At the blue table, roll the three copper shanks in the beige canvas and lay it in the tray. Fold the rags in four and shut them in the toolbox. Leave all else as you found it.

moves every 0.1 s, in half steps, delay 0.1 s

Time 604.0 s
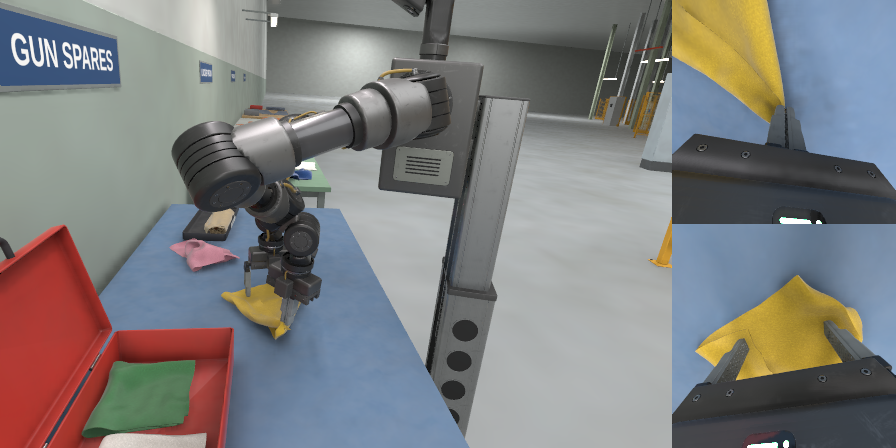C518 R462637503500600500593500536106e471536554 L479626451488599508584514447002e458530396

R500498500505498486500
R501498501505498486500e508510483
R501500501
hold
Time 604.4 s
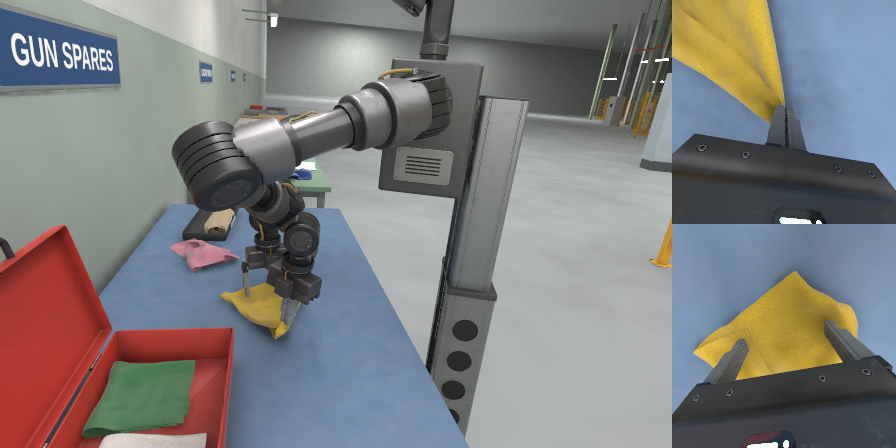C518 R462636503507600503592492537106e472537552 L479626451488599508584514447002e458530396

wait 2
R503502500
R500502500
R494502497
R489504495
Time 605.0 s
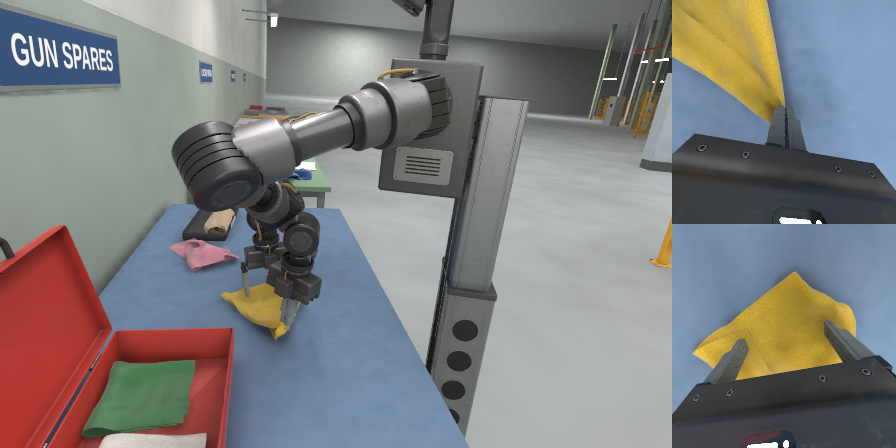C518 R462636503507600503592492537106e472537551 L479626451488599508584514447002e458530396

R484504493
R483504492
R481504493
R481504493
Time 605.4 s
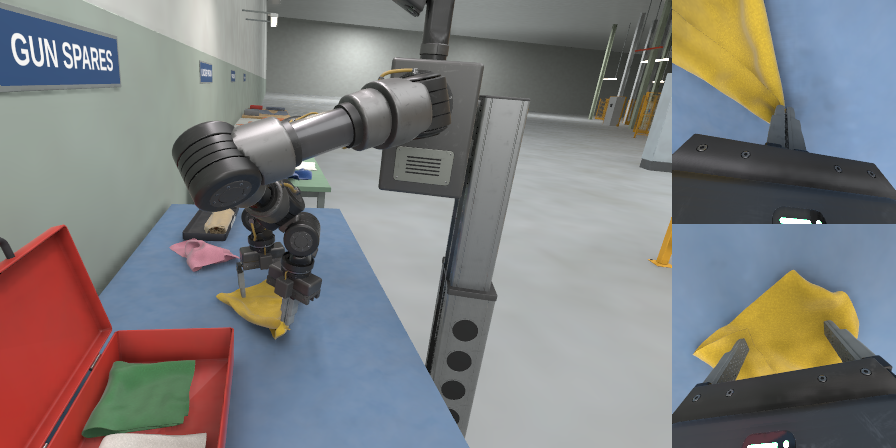C518 R458636501507600503592492537106e472537548 L479626451488599508584514447002e458530396

R481504493
R481504493
R481504493
R486504495e511514480
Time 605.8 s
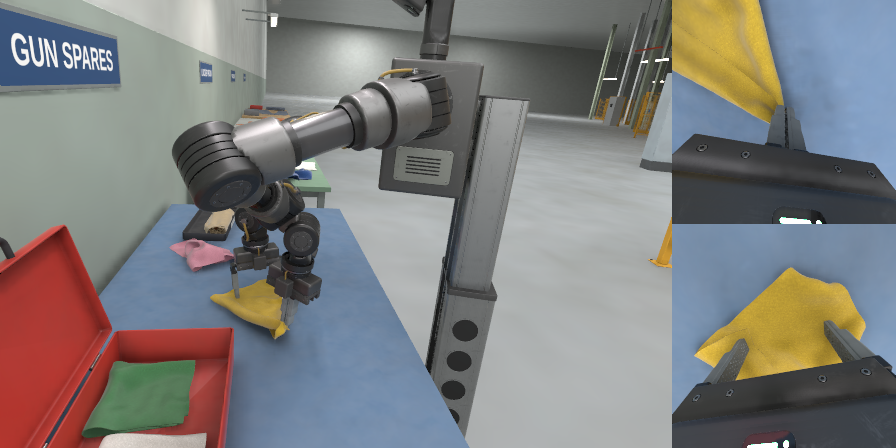C518 R454636500507600503592492538106e473536545 L479626451488599508584514447002e458530396

R491504497
R494504497e513524490
R494504500
hold
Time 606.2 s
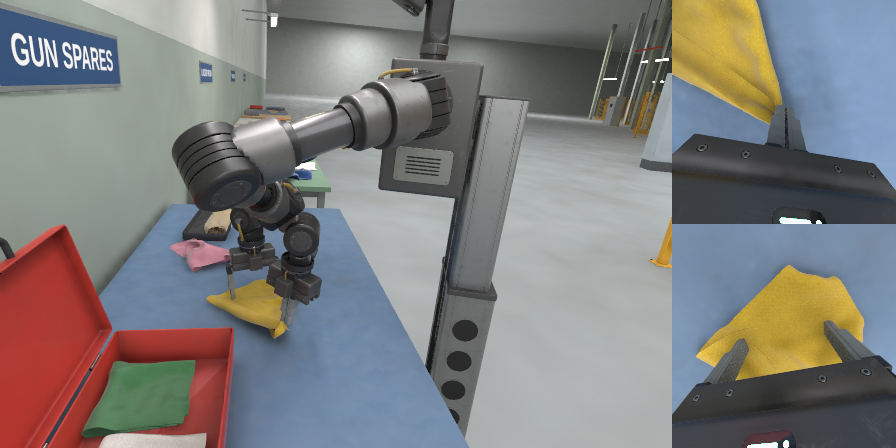C518 R453636499507600503592492538106e475540543 L479626451488599508584514447002e458530396

hold
hold
R504504507500500497493 L503500506
R509504514500498497480 L507502513
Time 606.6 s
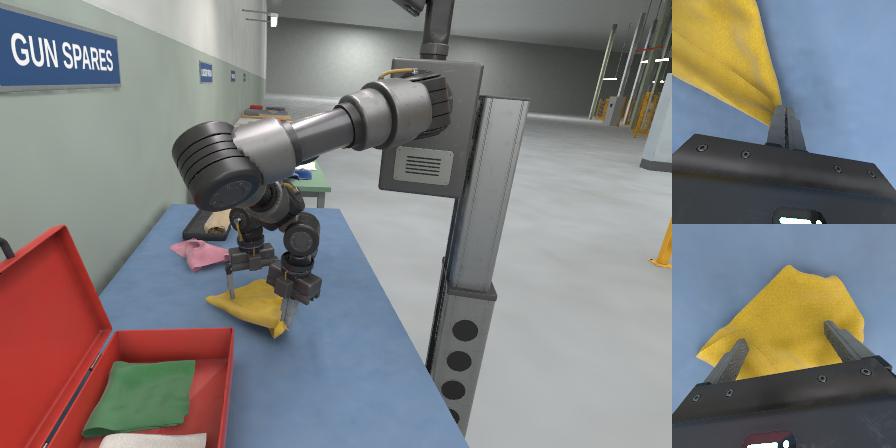C518 R453636499507600503592492538106e475540544 L480626451488599508584514448002e457530396

R513506524 L510504521
R518506528503496497475 L513504527
R519504529503494497500 L516504529e483522547
R519504529501494496486 L518504528e488528544
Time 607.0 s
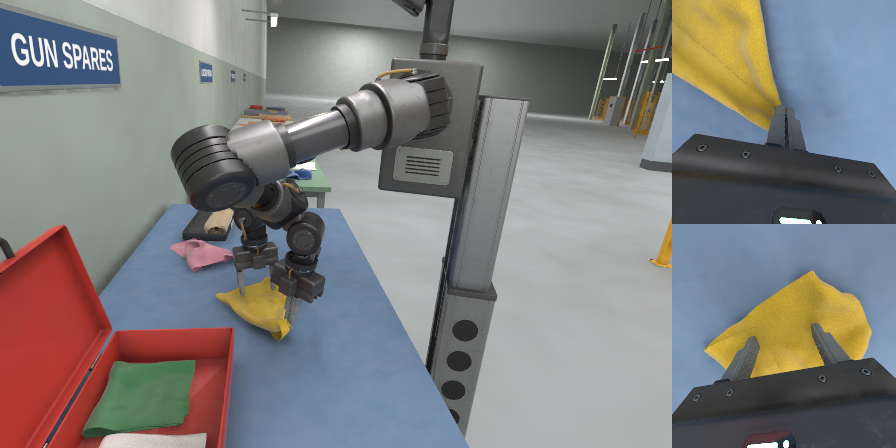C518 R456636504507600504591492541066e473540550 L482627457488599508584514447002e454533404

R518504531500496497500 L518504528e490528545
R519504529500496497486 L516504529
R520506531501496499500 L516504529
R520504531501494499487 L518504528
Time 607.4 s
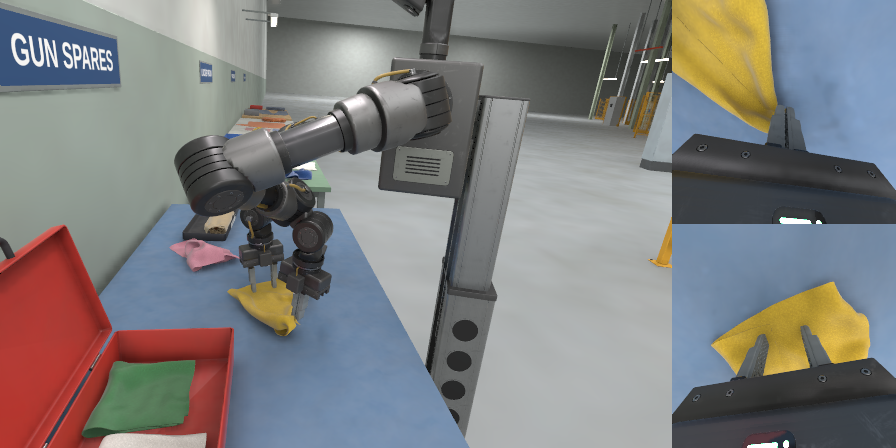C518 R459636508508600503590492543046e472541557 L485628461488599508584514448002e452538413

R519506532501494499500 L518504528
R518504531501494496487 L518504528
R519506529501496496500 L515506528
R519504529501496499490e496498527 L515504528
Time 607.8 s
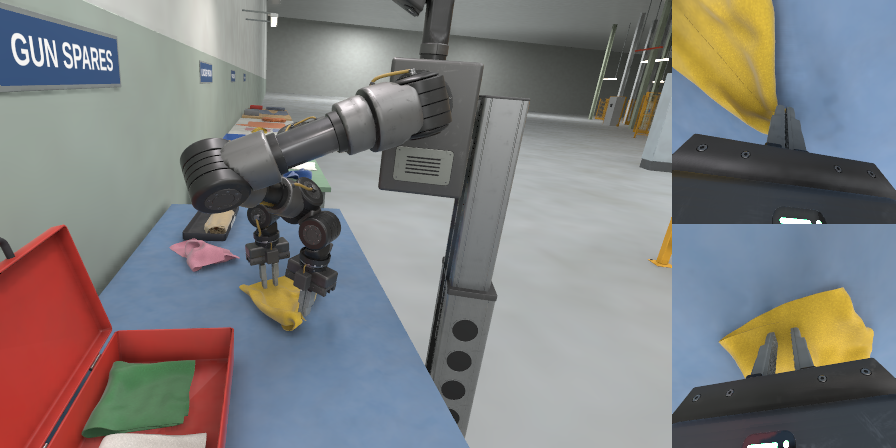C518 R462637514509600504588491546020e471542563 L489629467488599508584514447002e449540425

R516506527501496499494e496496524 L512504522
R512504520 L510502515
R507504513 L506502508
R503506506501500499497
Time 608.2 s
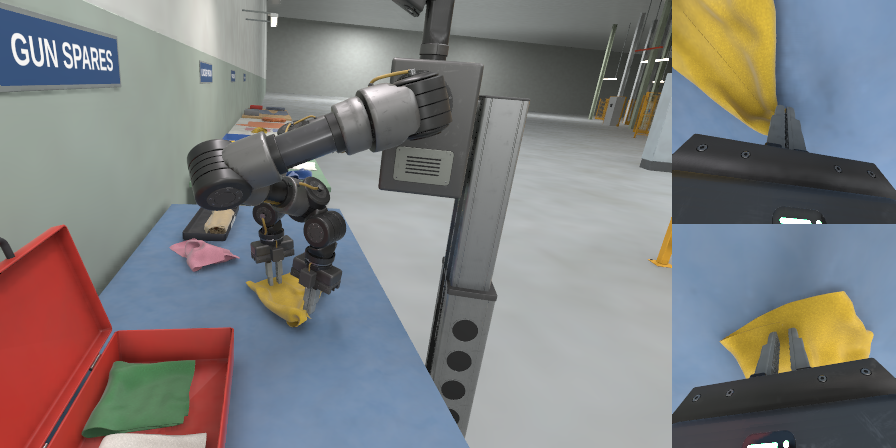C518 R464637517509600504587491548014e471541567 L491629470488599508584514448002e448542433

hold
hold
hold
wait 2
R503506503499500501503
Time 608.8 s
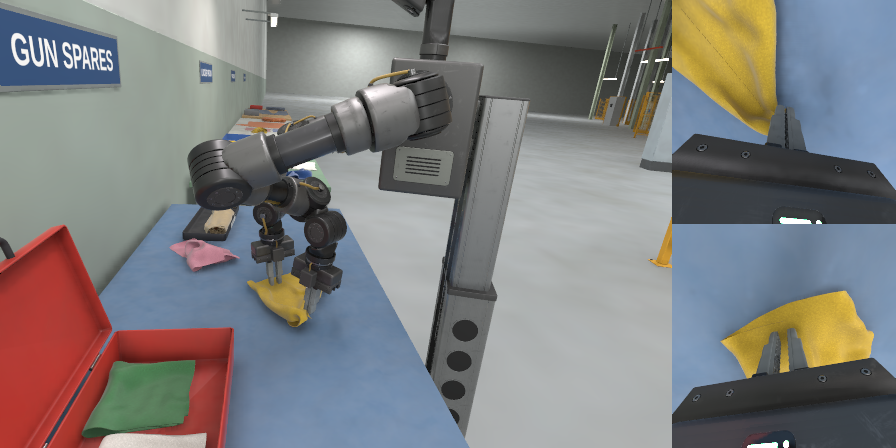C518 R464637517508600504587491548012e471541567 L491629470488599508584514447002e448542433

R503506503496500507500
R502506504495498511500
R500506503492498514500
R500504503493500513497
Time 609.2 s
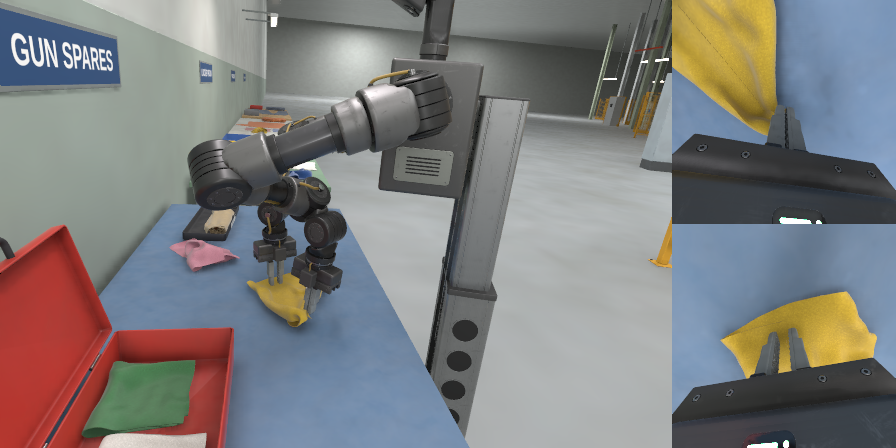C518 R464637518500600500587500549015e471542571 L491629470488599508584514447002e448542433

R501504501496500510500
R500504500497500506500
hold
hold
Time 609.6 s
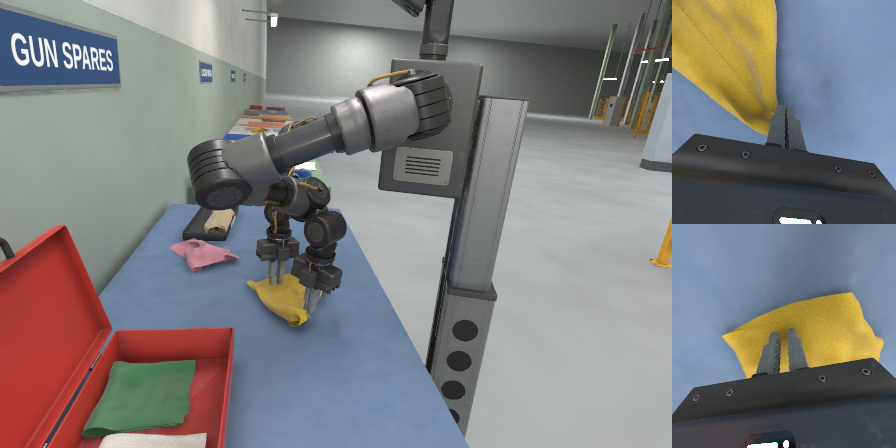C518 R464637518497600498587504549012e471542574 L491629470488599508584514447002e448542433

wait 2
R501504501500500500503
hold
R501506501
hold
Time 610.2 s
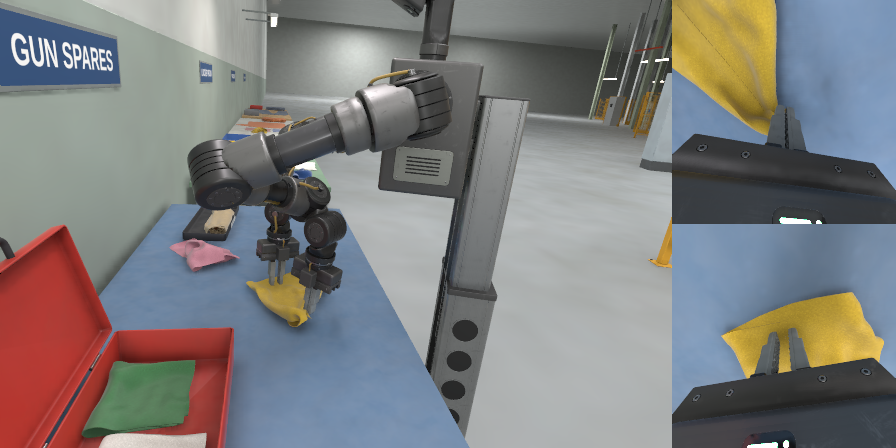C518 R464637518497600498587504549014e471542574 L491629470488599508584514447002e448542433

R500506500501500499504
R496506499
R494506497501500499508
R493506496501500499500
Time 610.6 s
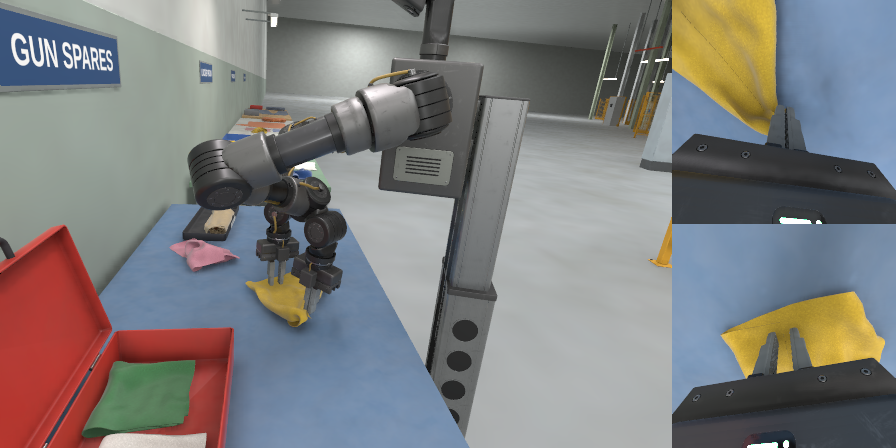C518 R464637517497600499587503549024e471542573 L491629470488599508584514447002e448542433

R493506496501500499507
R491506495
R491506495501500499507
R491506495
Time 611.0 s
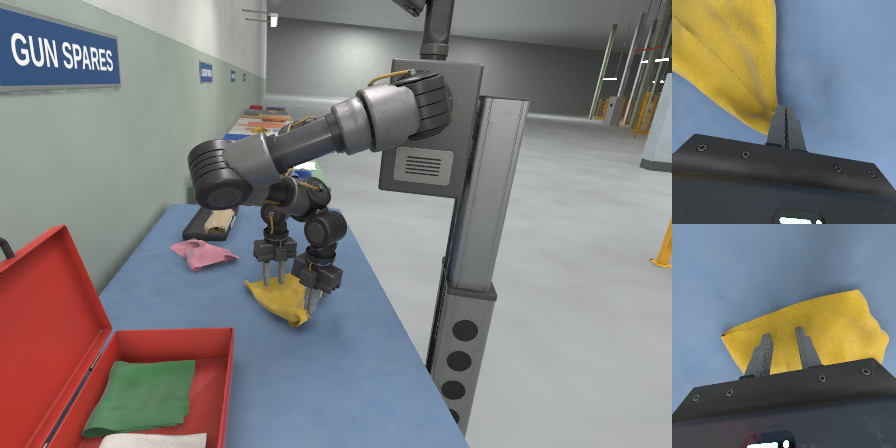C518 R462637516498600499587502549039e471542571 L491629470488599508584514447002e448542433

R493506496501500499508
R493506496
R493506496499500499507
R493506496
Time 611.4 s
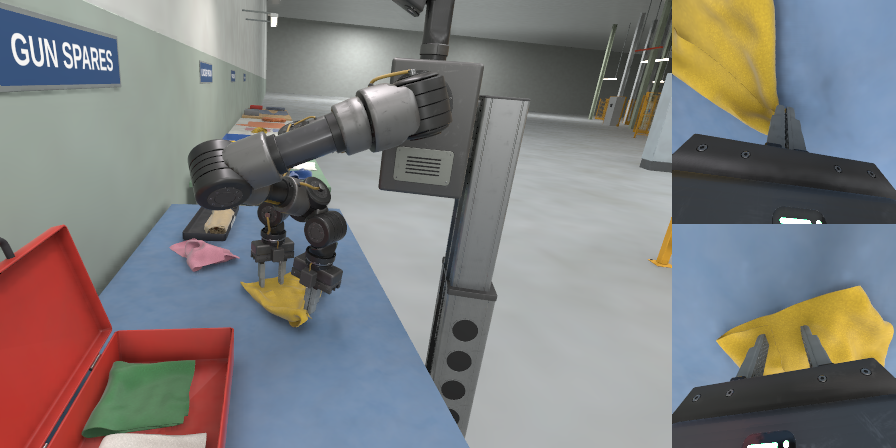C518 R461637515499600500587501549052e471542569 L491629470488599508584514447002e448542433

R493506496500500500508
R491506495501500499500
R491506495501500499507
R491506495
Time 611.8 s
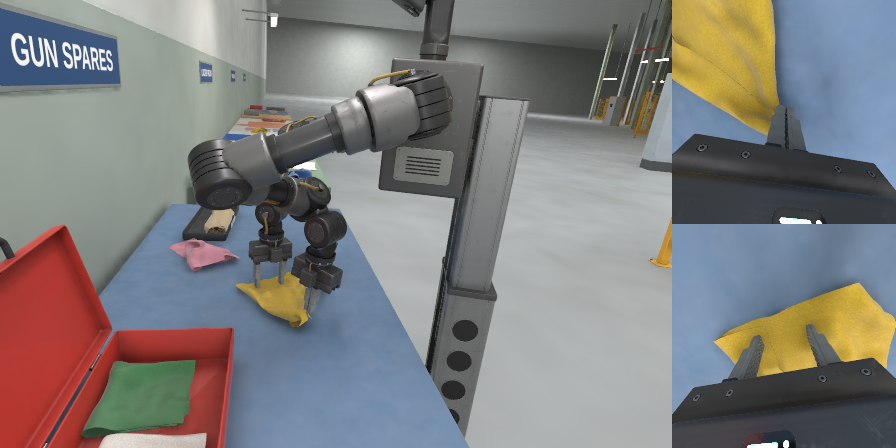C518 R460637515499600500587501549066e471541568 L491629470488599508584514447002e448542433

R493506496500500500507
R493506496
R493506496501500499508
R491506495
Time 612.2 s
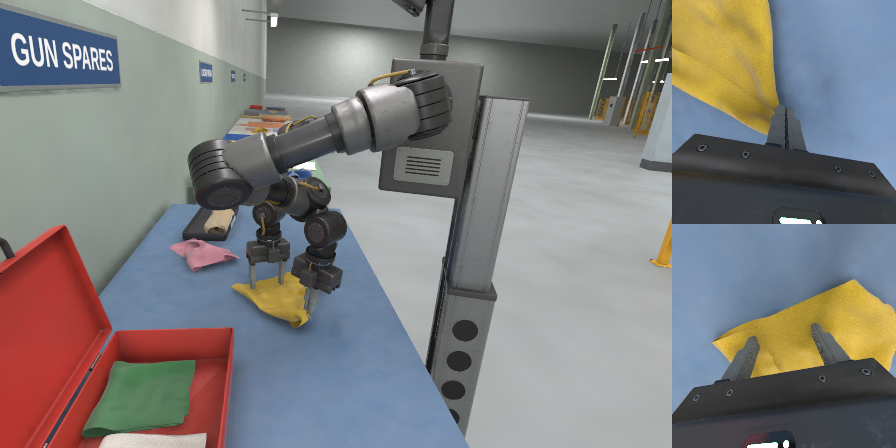C518 R458637513499600500587501549080e471541566 L491629470488599508584514447002e448542433

R493506496500500500507
R493506496
R493506496500500497508
R491506495
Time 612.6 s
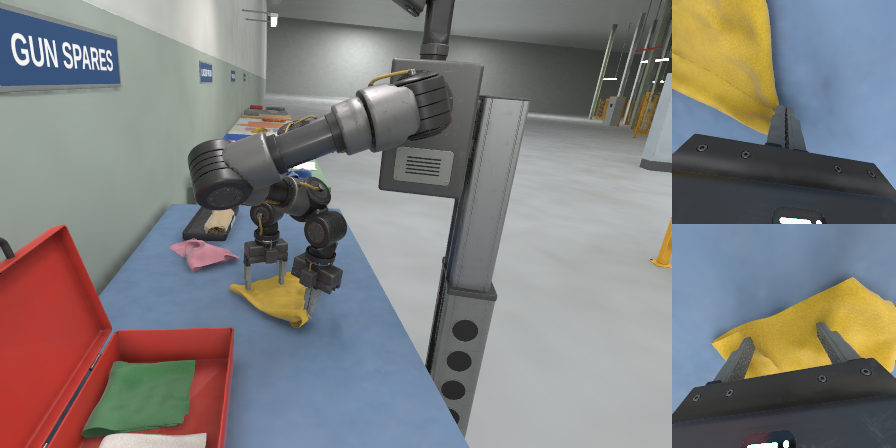C518 R457637513499600500587501549094e471541565 L491629470488599508584514447002e448542433

R491506495500500500507
R493506496
R493506496501500499507
R491506495
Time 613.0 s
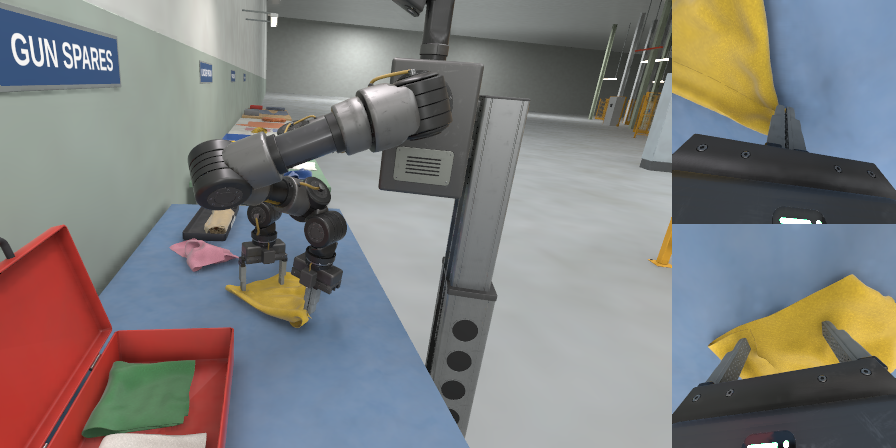C518 R456637512499600500587501549106e471541563 L491629470488599508584514447002e448542433

R493506496
hold
hold
hold
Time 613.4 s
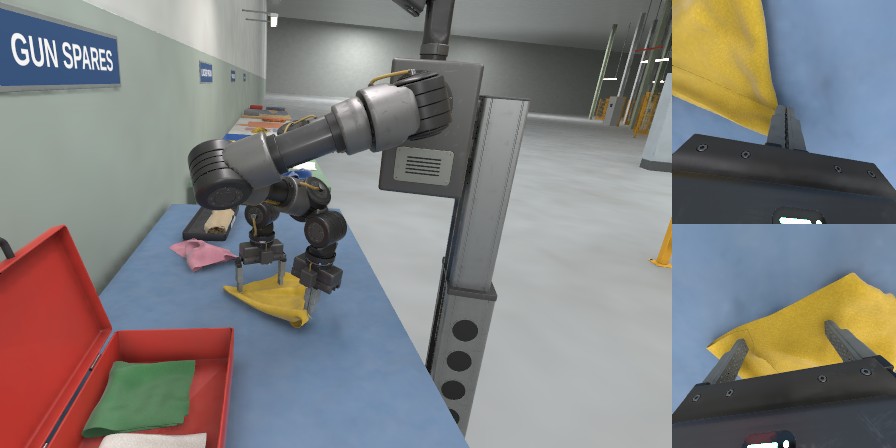C518 R455637511499600500587501549107e471541563 L491629470488599508584514447002e448542433

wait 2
R500500500504500493500
R500498500507502487490
R497498500507500487490
R496500502504496490460
R496504502504492493500
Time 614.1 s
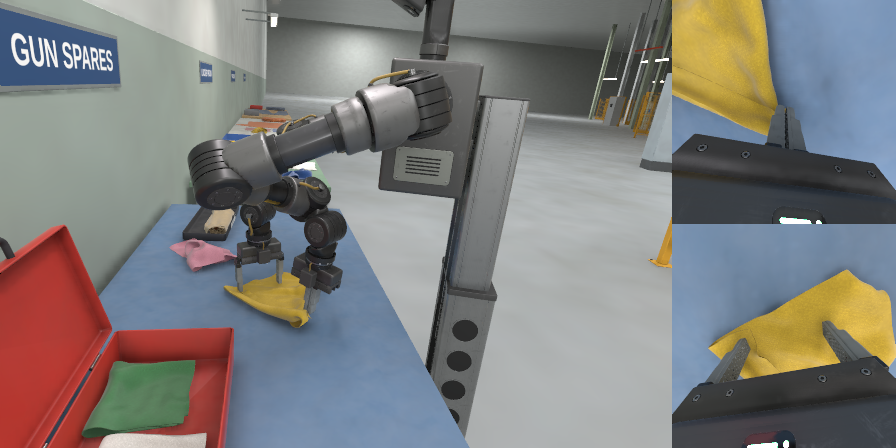C518 R454636511505600503587494550097e471539558 L491629470488599508584514447002e448542433

R496504502503490494460
R496506502503488497461
R494506503503490497460
R496506504503490497468
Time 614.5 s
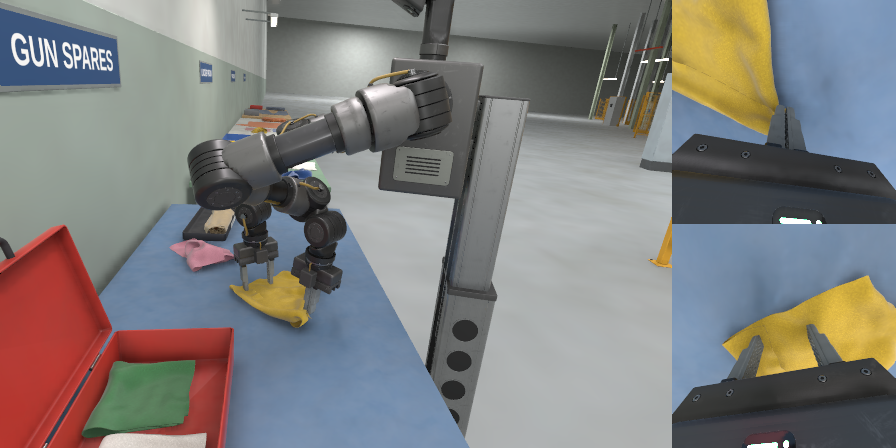C518 R452636511506600504583492555040e471539555 L491629470488599508584514447002e448542433

R497506506501490496472
R497506506500492497500
R499506504501494499500
R499506504
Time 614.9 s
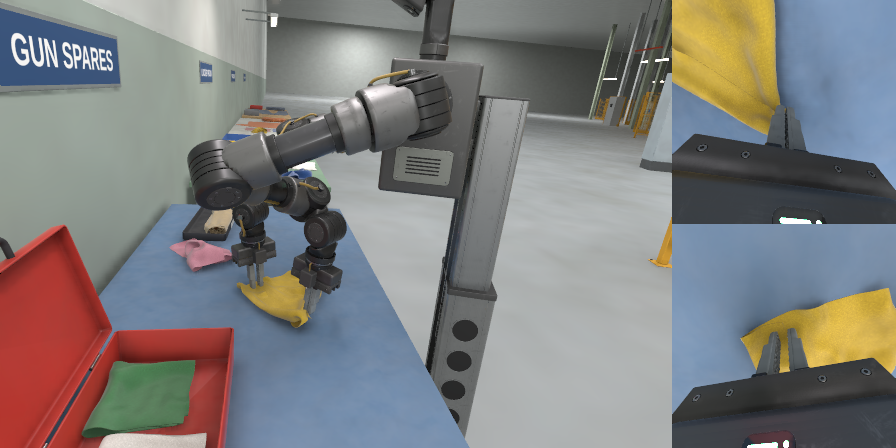C518 R452637511507600505580491559012e471538554 L491629470488599508584514447002e448542433

R500506503501498499500
hold
hold
R500506503500500500500
R500508503494500506500
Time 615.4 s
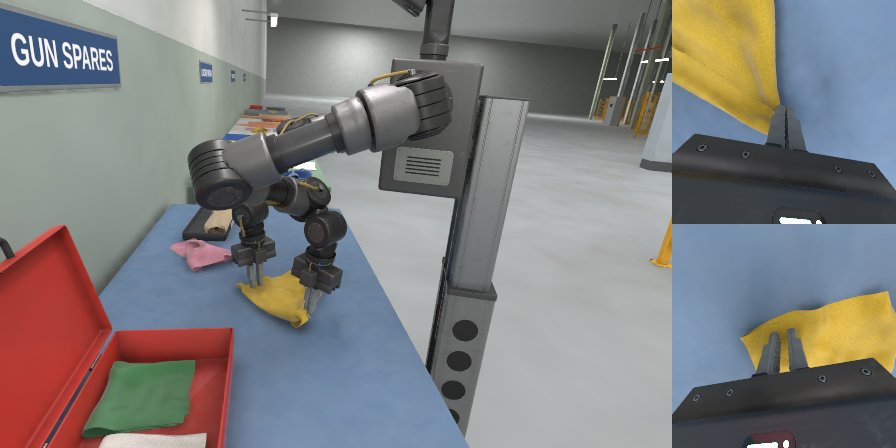C518 R452637511507600505579491561012e471538554 L491629470488599508584514447002e448542433

R500508503492500511500
R500506503490500513500
R500506503492500511500
R500506503492500509500
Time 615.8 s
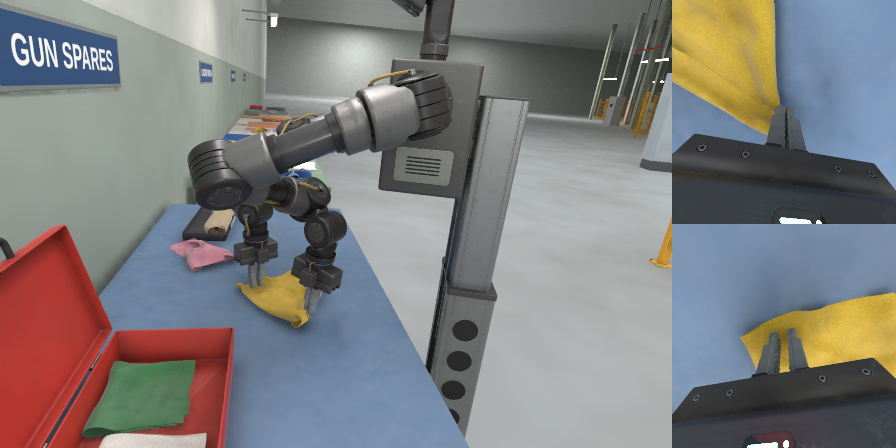C518 R452637511499600500579501561012e470539562 L491629470488599508584514447002e448542433

R501506501493500507507
R503506503
R506506506500500500514
R507506507
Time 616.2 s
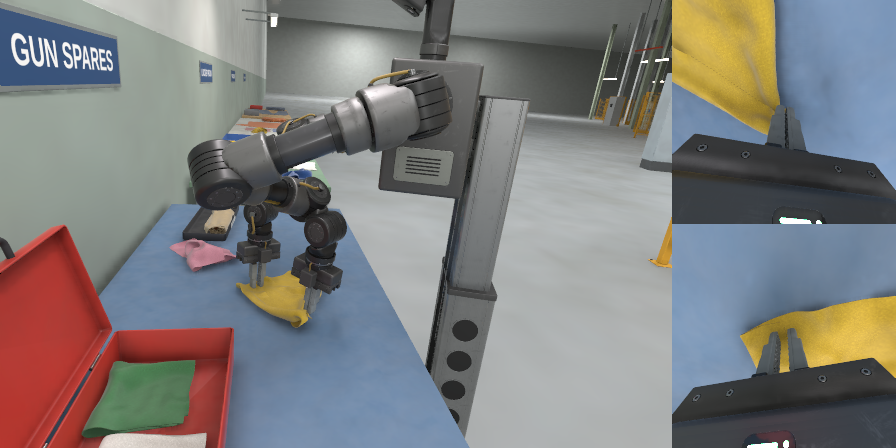C518 R452637512496600497579505561025e470539565 L491629470488599508584514447002e448542433

R509508508503500497507
R510508507
R510508507501500499508
R510506507
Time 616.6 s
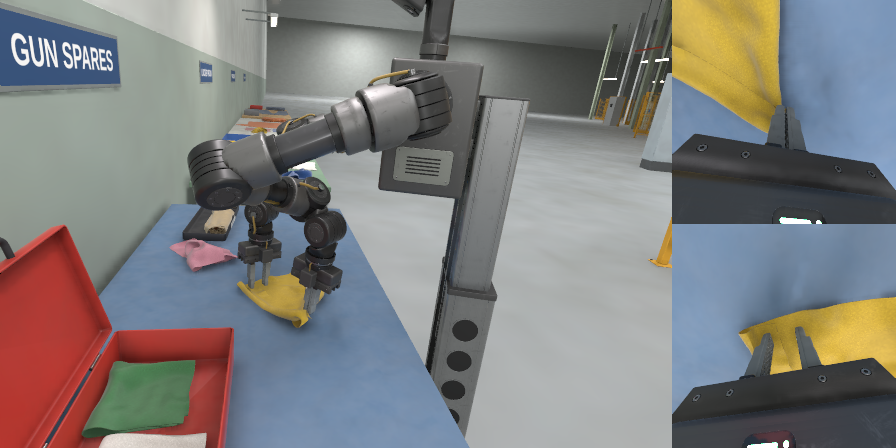C518 R453637512497600498579504561038e470540565 L491629470488599508584514447002e448542433

R509508508500500497507
R509508508
R509506508500500500507
R509506508500500500500
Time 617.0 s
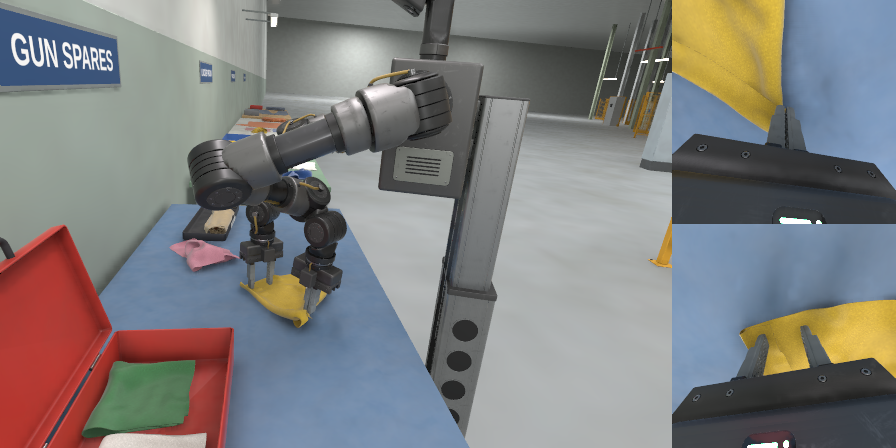C518 R455637514498600498579503561052e470540567 L491629470488599508584514447002e448542433

R510508507500500500508
R510508507
R510508507500500500507
R509508508
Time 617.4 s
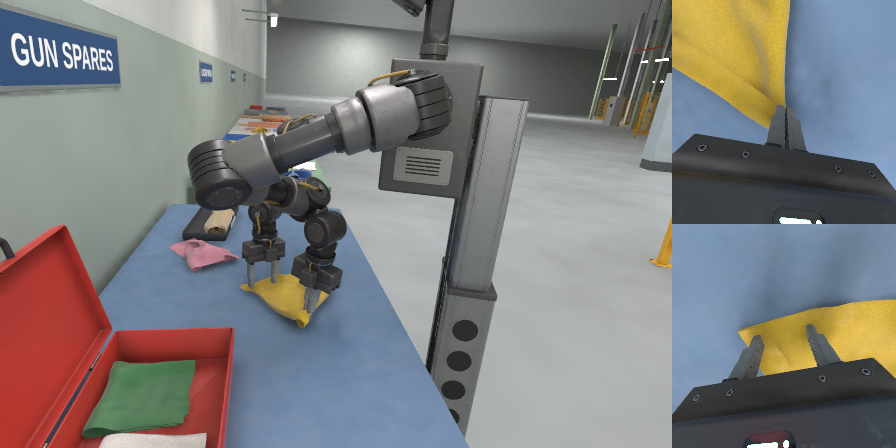C518 R456637515498600499579502561066e470540568 L491629470488599508584514447002e448542433

R509508508499500499508
R509506508
R509508508500502500507
R509508508
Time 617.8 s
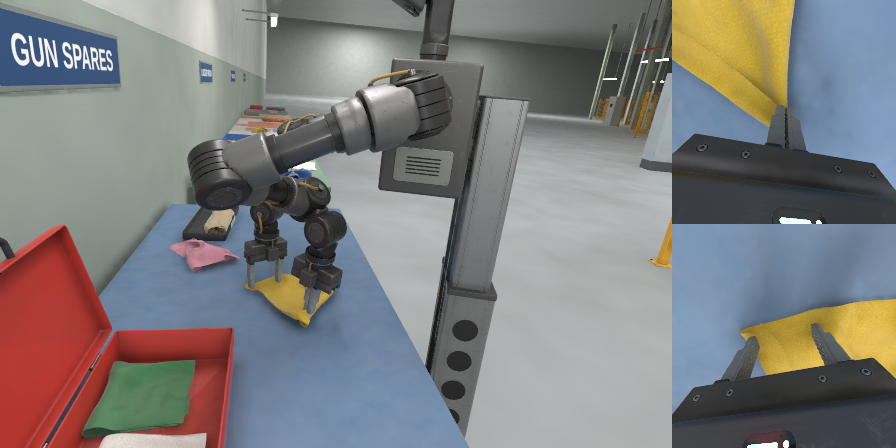C518 R457637516499600499579502561080e470540569 L491629470488599508584514447002e448542433

R510506507500500500508
R510506507
R509506508499500501507
R509508508499500501500
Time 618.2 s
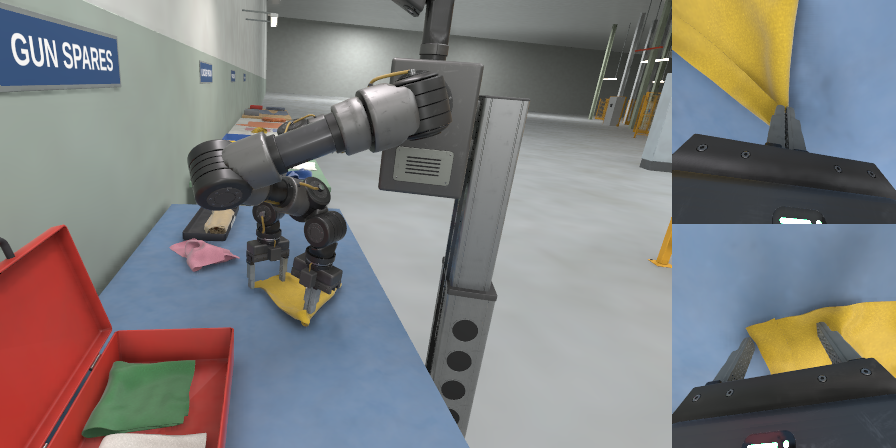C518 R459637517499600499579501561094e470540570 L491629470488599508584514447002e448542433

R509508508499500501507
R509506508
R509506508499500501507
R507508507
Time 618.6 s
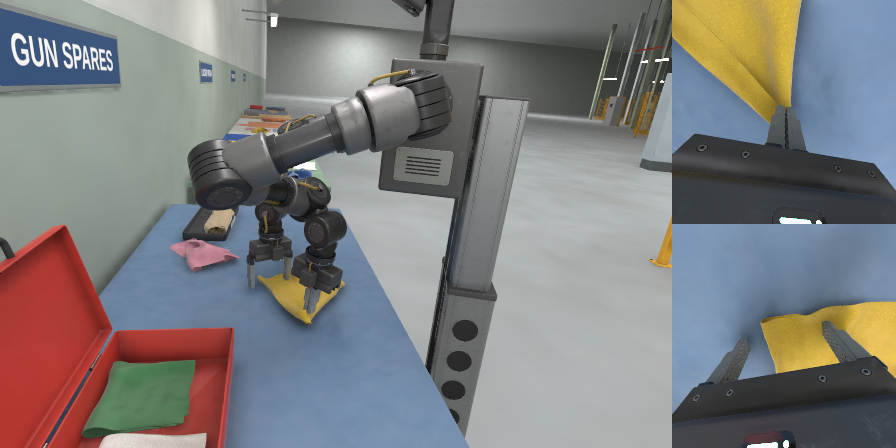C518 R460637518499600500579501561107e470541572 L491629470488599508584514447002e448542433

R507508507
R506506506
hold
hold
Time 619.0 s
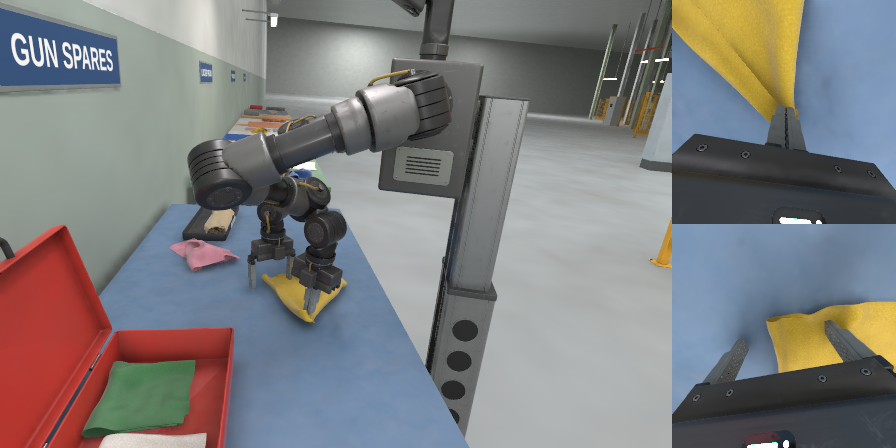C518 R461637519499600500579501561107e470541572 L491629470488599508584514447002e448542433

R500508500
R500508500499500501500
hold
hold
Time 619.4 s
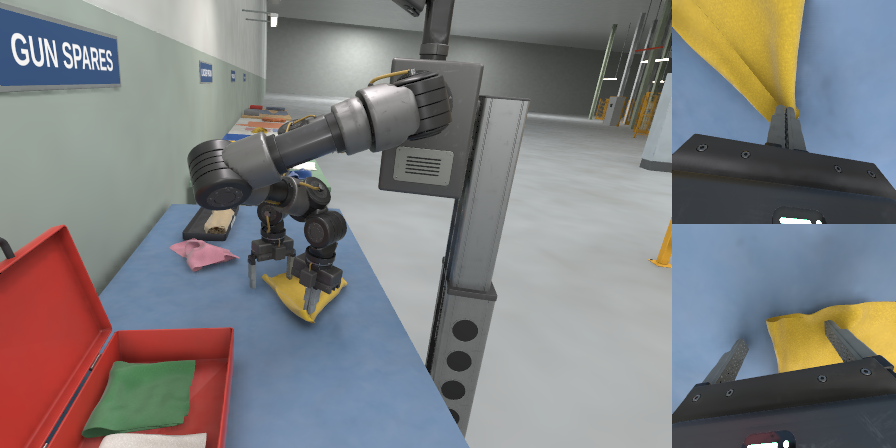C518 R461637519500600500579500561108e471541572 L491629470488599508584514447002e448542433

R500494500499500501500
R501488501499500501493
R500480500497500503500
R501478501499502501471
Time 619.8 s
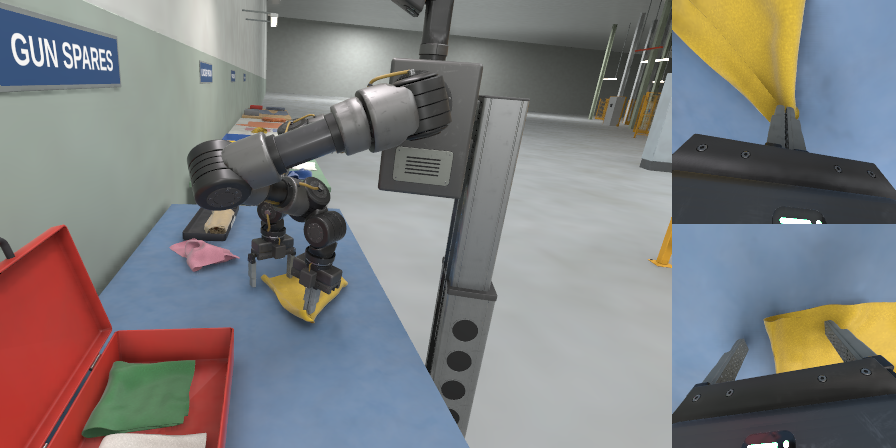C518 R461635519499600500579501561108e470540573 L491629470488599508584514447002e448542433

R499480501500506500500
R497488503500510497460
R496494504500512497460
R497496506501512496460
